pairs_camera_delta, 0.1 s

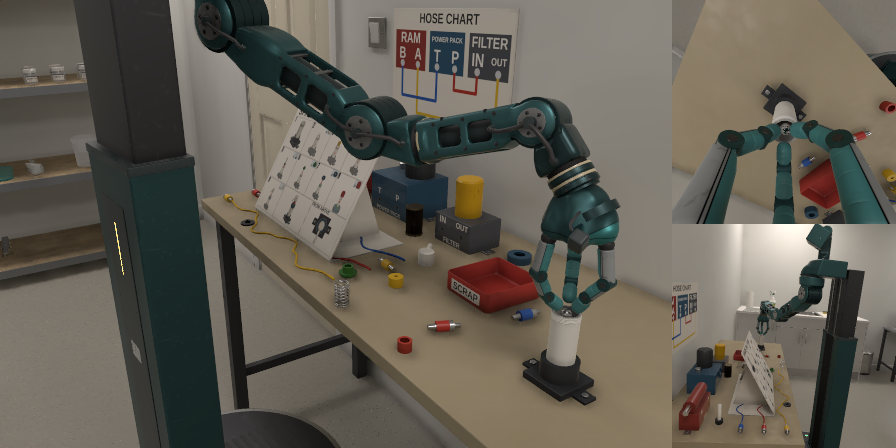R 319 102 805, 3 93 35, -61 -27 75, 15, tips 0 -13 153, 15 9 152, -15 9 152. Base. Camera 527, -2 -93 -36

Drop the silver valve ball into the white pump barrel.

position x=-7 y=-16 z=+6 rotation rx=-1.5 ry=+0.7 rz=-1.8 grip=+13 thumb thumb_x=+0 thumb_y=-11 thumb_z=+0 index index_x=+7 index_y=+4 index_z=+0 middle middle_x=-8 middle_y=+4 middle_z=+0 | base forward=+0 left=+0 turn_left=+0.0
